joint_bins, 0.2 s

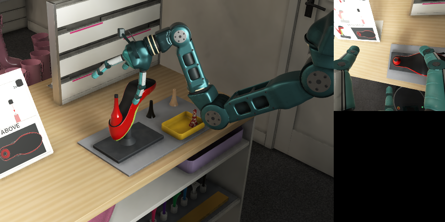R joints 0 48 106 31 -91 143, 665 68 1189, 54 6 -84, -55 -73 -41, 148, tips 0 -84 152, 73 42 152, -73 42 153. Torso joints 702. Base. Camera -67 1321 1955, 35 -78 -52, -90 -44 5

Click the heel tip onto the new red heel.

125 114 152 121 142 127 255 128 128 128 128 128 128 128 128 128 128 128 128 128
